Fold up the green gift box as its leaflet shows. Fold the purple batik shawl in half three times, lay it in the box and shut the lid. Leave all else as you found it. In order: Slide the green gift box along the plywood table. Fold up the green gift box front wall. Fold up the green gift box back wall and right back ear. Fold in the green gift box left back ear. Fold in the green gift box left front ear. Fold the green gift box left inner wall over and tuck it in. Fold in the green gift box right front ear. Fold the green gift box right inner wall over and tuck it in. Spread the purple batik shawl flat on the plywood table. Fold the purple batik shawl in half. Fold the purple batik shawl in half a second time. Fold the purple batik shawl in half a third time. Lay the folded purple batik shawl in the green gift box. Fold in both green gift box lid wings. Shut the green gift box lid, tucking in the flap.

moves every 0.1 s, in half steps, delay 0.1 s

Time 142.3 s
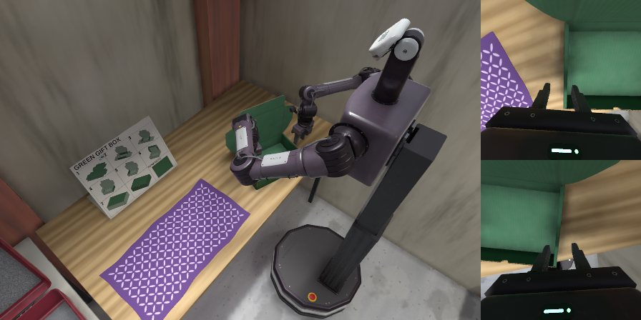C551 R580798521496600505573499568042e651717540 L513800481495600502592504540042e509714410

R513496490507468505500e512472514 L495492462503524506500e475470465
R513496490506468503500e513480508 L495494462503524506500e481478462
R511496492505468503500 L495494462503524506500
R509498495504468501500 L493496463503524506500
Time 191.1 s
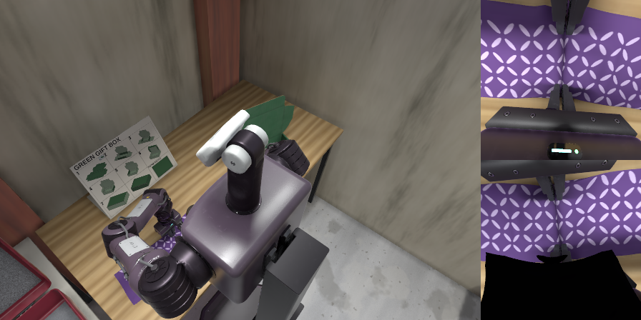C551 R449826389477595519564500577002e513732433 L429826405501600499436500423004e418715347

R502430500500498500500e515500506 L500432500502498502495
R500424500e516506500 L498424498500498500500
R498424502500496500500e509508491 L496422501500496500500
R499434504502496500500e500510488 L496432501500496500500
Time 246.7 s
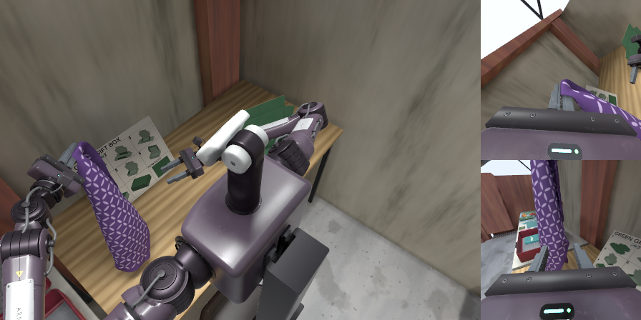C551 R435730415412514454453500589050e568695453 L392661389509506599557582490002e410675248

hold
hold
hold
hold
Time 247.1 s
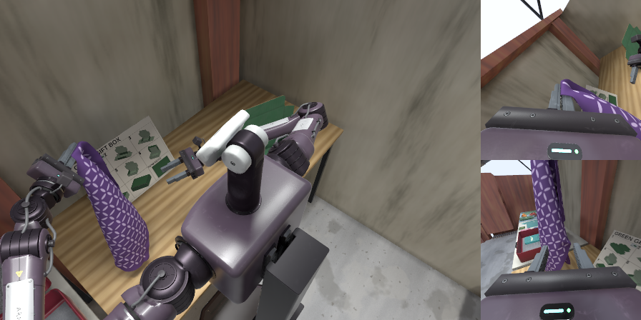C551 R435730415412514454453500589050e568695453 L392661389509506599557582490002e410675248

hold
hold
hold
hold
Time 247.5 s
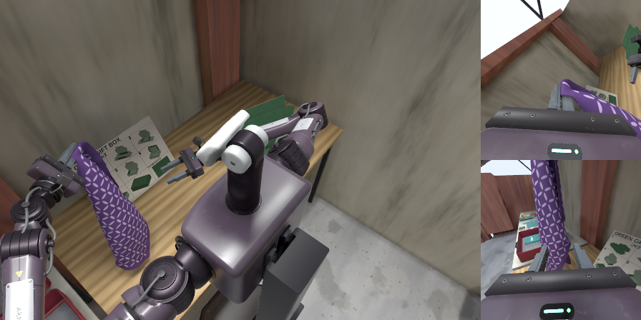C551 R435730415412514454453500589050e568695453 L392661389509506599557582490002e410675248

hold
hold
hold
hold
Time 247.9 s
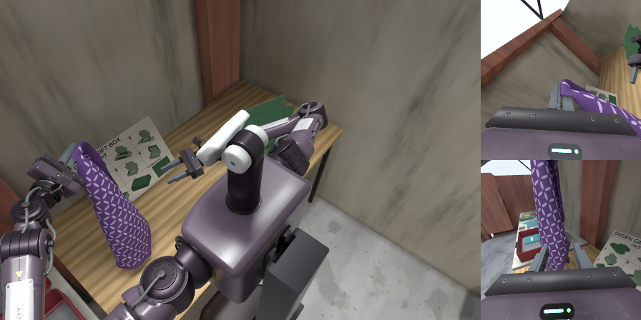C551 R435730415412514454453500589050e568695453 L392661389509506599557582490002e410675248

hold
hold
hold
hold
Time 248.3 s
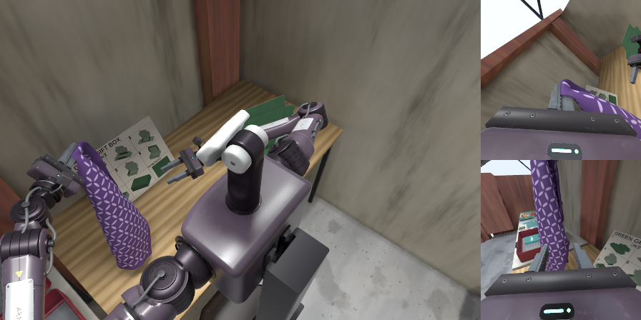C551 R435730415412514454453500589050e568695453 L392661389509506599557582490002e410675248

hold
hold
hold
hold
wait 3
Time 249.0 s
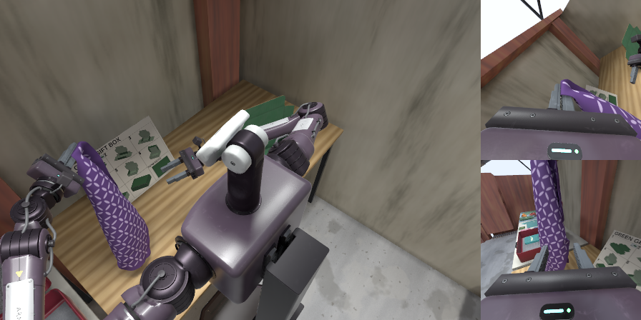C551 R435730415412514454453500589050e568695453 L392661389509506599557582490002e410675248

hold
hold
hold
hold
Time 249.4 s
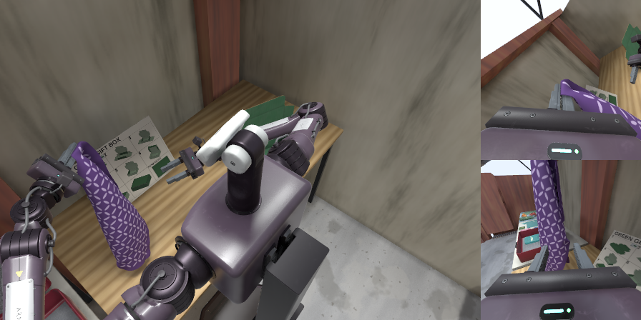C551 R435730415412514454453500589050e568695453 L392661389509506599557582490002e410675248

hold
hold
hold
hold
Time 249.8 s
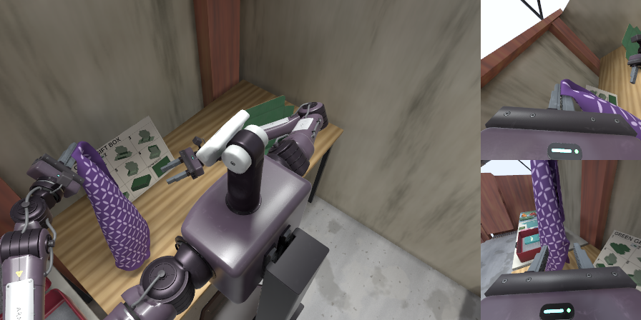C551 R435730415412514454453500589050e568695453 L392661389509506599557582490002e410675248

hold
hold
R499492496500498502480 L504500499500504502500
R495482495500496502500 L506500499496506503500
R491472493498494502500 L506502499492510501500
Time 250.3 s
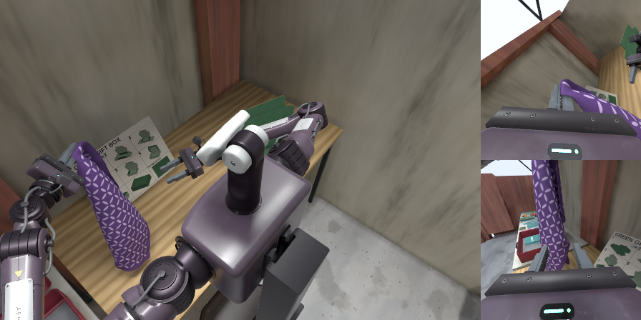C551 R434728414413513453452500588050e568695453 L393661389512507599556582488002e410675249

R489466491498492502500 L506502497492514501500
R489462491498492502500 L506502497490516503500
R488462489498494502500 L508500499490514503500
R488462489499494504500 L508500499490514501500
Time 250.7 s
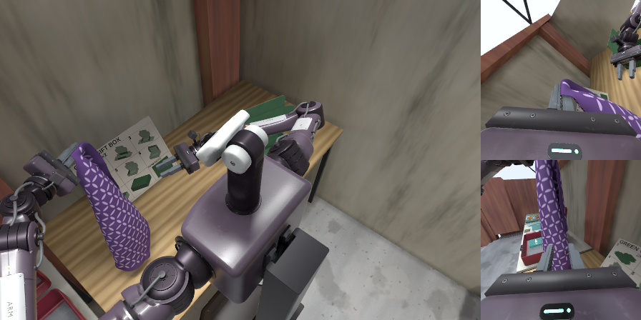C551 R432721413415511448448501585030e566695454 L393662389521513597553582477002e407675251

R491462491499492504500 L508500497490516501500
R491462491498492502500 L508502497490516503500
R489462491498492502500 L508502497490514503500
R489462491499492504500 L508502497488514502500
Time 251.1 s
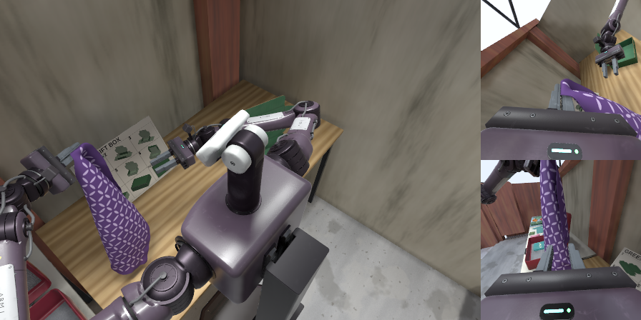C551 R429712411418508443443500582030e563695455 L395662388532521593548581466002e404675256

R488462489499494504500 L508502497488516502500
R489462491498494502500 L508500499490516503500
R491462491498492502500e479492509 L508500499490514503500
R491462491497492505500 L508502497490514503500
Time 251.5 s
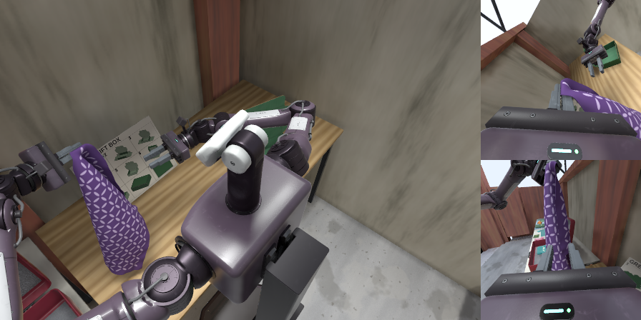C551 R426704409421506439439500579030e559696456 L396662388542529586542578454002e400673262

R488462489497492505500 L507502495490516501500
R488462489498492502500 L506502497490516501500
R489462491498494502500 L506500497490514503500
R491462491499494504500 L508500497488514504500
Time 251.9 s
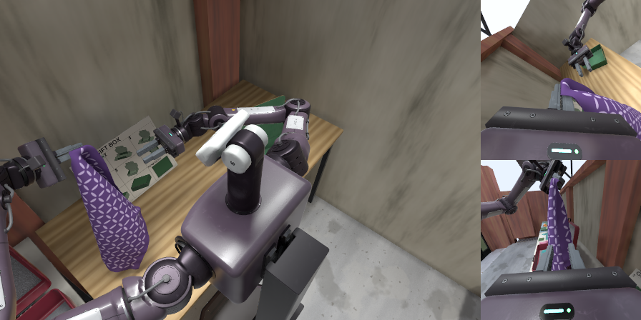C551 R423695407425503434434500575030e554695458 L396662388551535579535575444002e396671268

R493462491499492504500 L510500497490514503500
R493470493498494502500 L508500497492512501500
R495480495500496502500 L506500497494510501500
R499490496 L504500497
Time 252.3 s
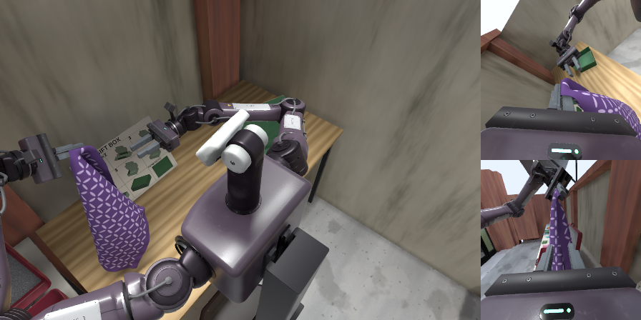C551 R421687406428500431431500572030e549695459 L397662387557541571529571436002e394666275

hold
hold
hold
hold
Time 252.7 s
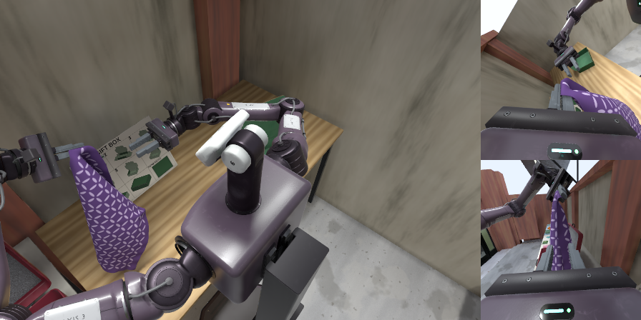C551 R421687405428500430430499572030e548695459 L398661387558542570527571435002e394665276

hold
hold
hold
hold
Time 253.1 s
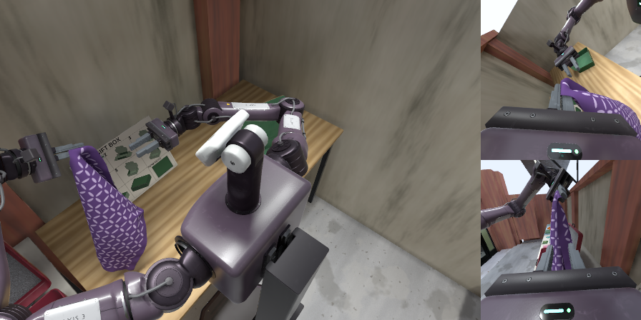C551 R421687405428500430430499572030e548695459 L397661387558542570527571435002e394665276

hold
hold
hold
hold
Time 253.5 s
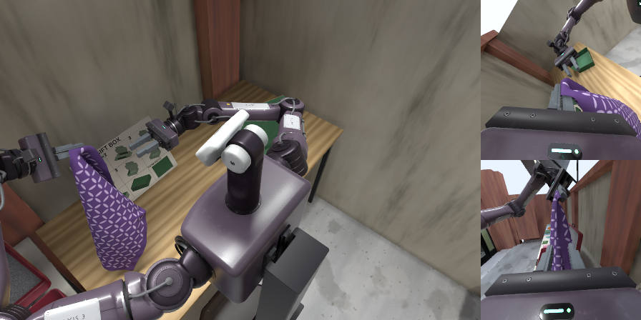C551 R421687405428500430430499572030e548695459 L397661387558542570527571435002e394665276

hold
hold
hold
hold
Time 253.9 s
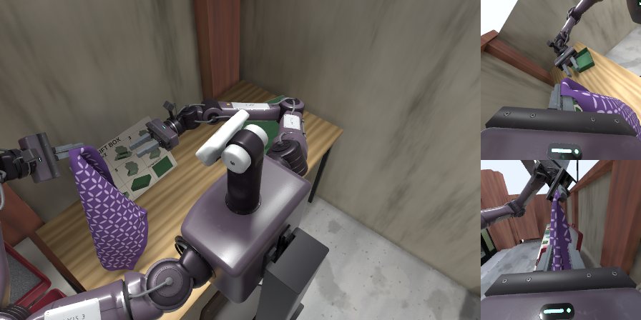C551 R421687405428500430430499572030e548695459 L397661387558542570527571435002e394665276

hold
hold
hold
hold
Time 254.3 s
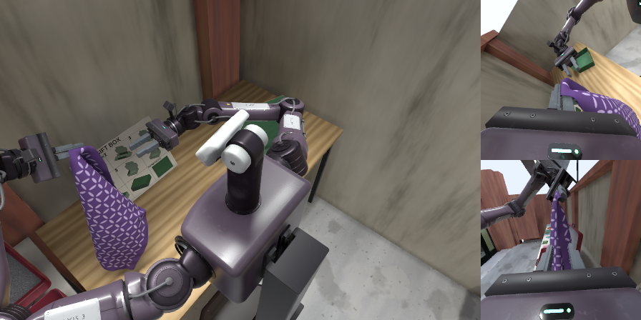C551 R421687405428500430430499572030e548695459 L397661387558542570527571435002e394665276

hold
hold
hold
hold
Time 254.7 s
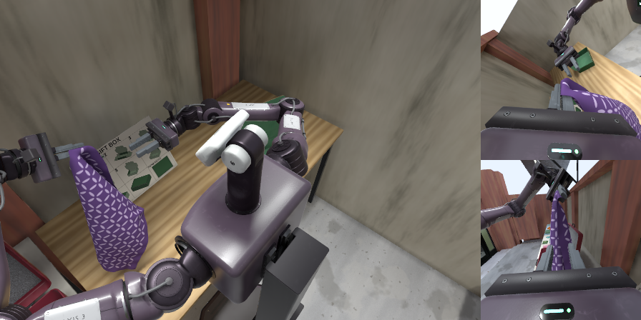C551 R421687405428500430430499572030e548695459 L397661387558542570527571435002e394665276

hold
hold
hold
hold
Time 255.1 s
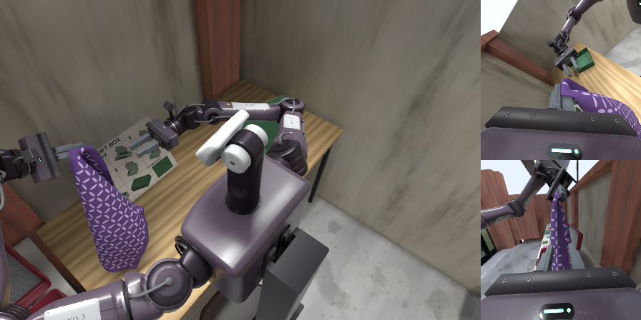C551 R421687405428500430430499572030e548695459 L397661387558542570527571435002e394665276

hold
hold
hold
hold
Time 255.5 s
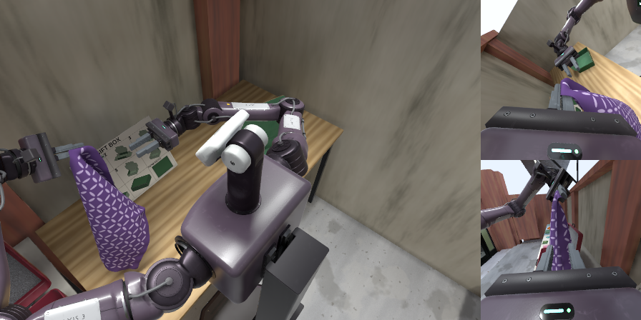C551 R421687405428500430430499572030e548695459 L397661387558542570527571435002e394665276

hold
hold
hold
hold
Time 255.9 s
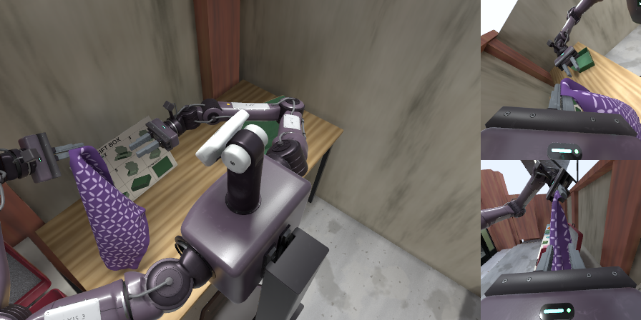C551 R421687405428500430430499572030e548695459 L397661387558542570527571435002e394665276

hold
hold
hold
hold
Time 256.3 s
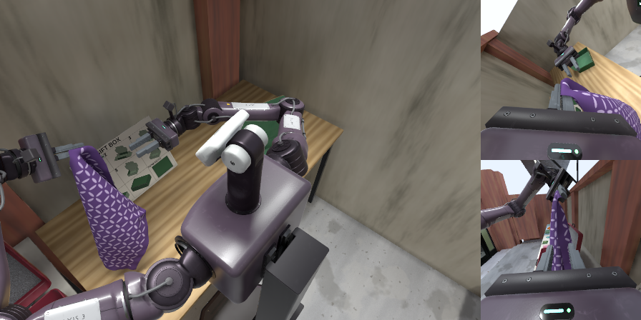C551 R421687405428500430430499572030e548695459 L397661387558542570527571435002e394665276

hold
hold
hold
hold
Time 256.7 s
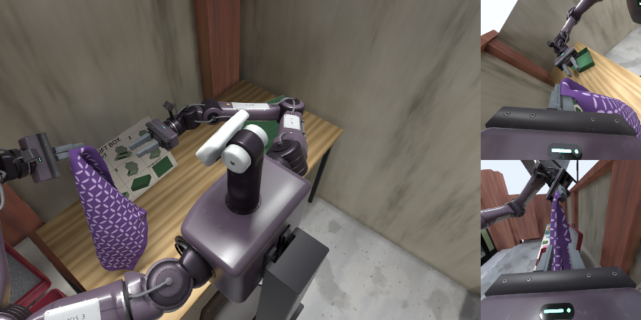C551 R421687405428500430430499572030e548695459 L397661387558542570527571435002e394665276

hold
hold
hold
hold
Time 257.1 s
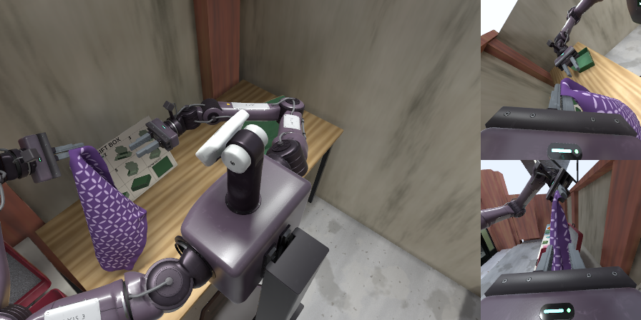C551 R421687405428500430430499572030e548695459 L397661387558542570527571435002e394665276

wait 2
R493496491
R481492480498498500500
R469488468498496500500
R462486461500496500500
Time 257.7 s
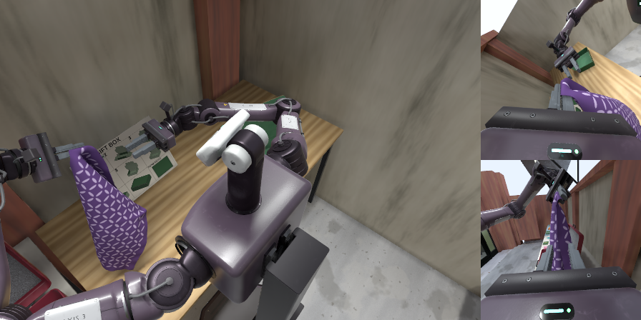C551 R418685403429500429429500571030e545696459 L398661387558542570527571435002e394665276

R460488457500496498500
R460490457500496500500
R462492457500494500500
R462494459500494500500e443496496
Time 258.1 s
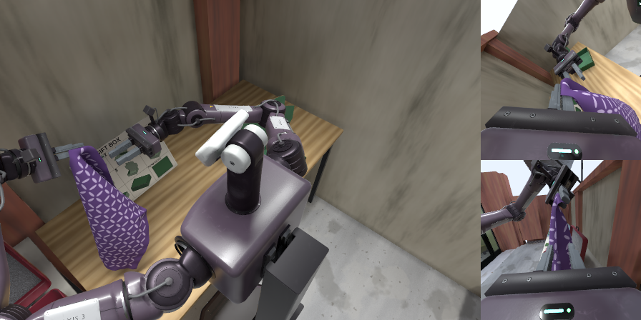C551 R408683393432500427427500568030e532698459 L397661387558542570527571435002e394665276

R469496466500496500500
R480500474500496500500
R490508485
R495518495500498500500
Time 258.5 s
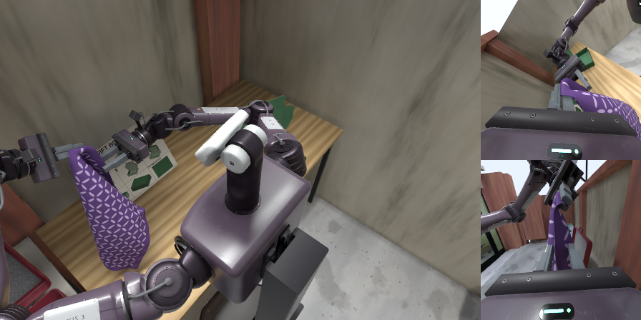C551 R401682387435500424424501565030e521697458 L397661387558541570527571435002e394665276

R496530499500496500500
R494536499500496500500
R492540501500496500500
R496542501
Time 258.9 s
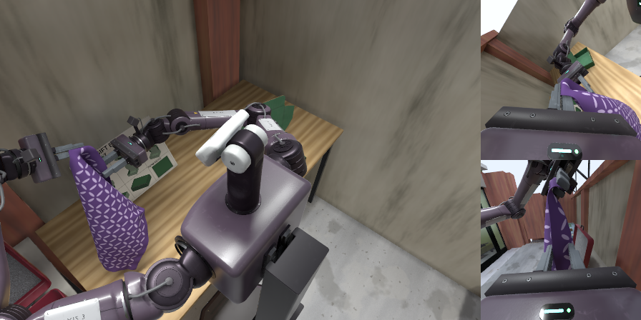C551 R399690386437500422422501563030e519700457 L397661387558542570527571435002e394665276

R498542502500498502500
R500542502
R498544502
R498542500
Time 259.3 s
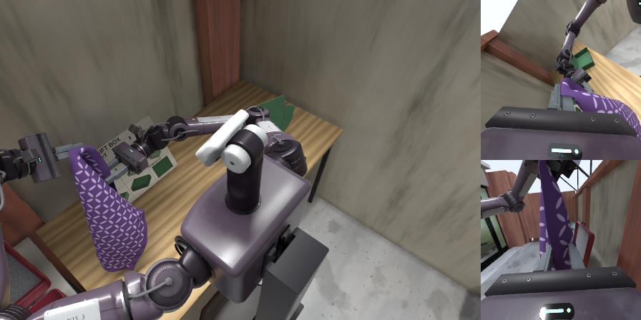C551 R398698387438499422422500562030e519702456 L397661387558542570527571435002e394665276

R500542502500498500500
R500542502
R500542500
R500542500
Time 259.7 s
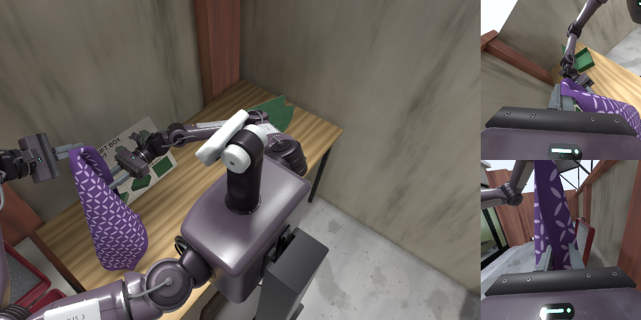C551 R398707387439499421421500561030e518705454 L397661387558542570527571435002e394665276

R500542502e497506496
R500542502
R500542500
R502542500
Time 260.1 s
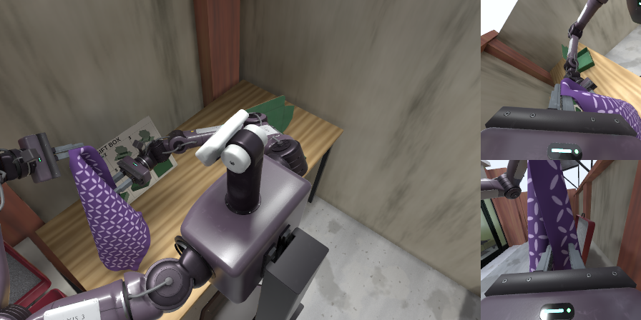C551 R397716388439499421421500561030e518707453 L397661387558541570527571435002e394665276

R502542500
R502540500
R502534500
R502524502
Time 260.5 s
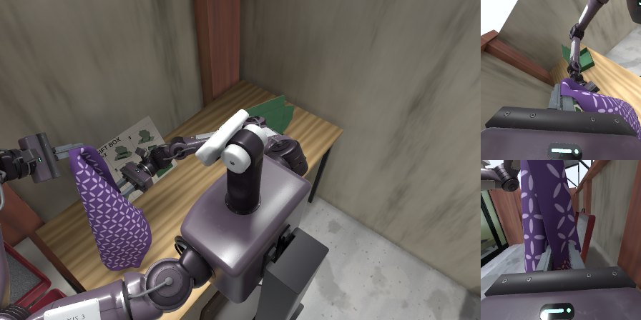C551 R397725388439499421421500561030e517711452 L397661387558542570527571435002e394665276

R502512500
hold
hold
hold
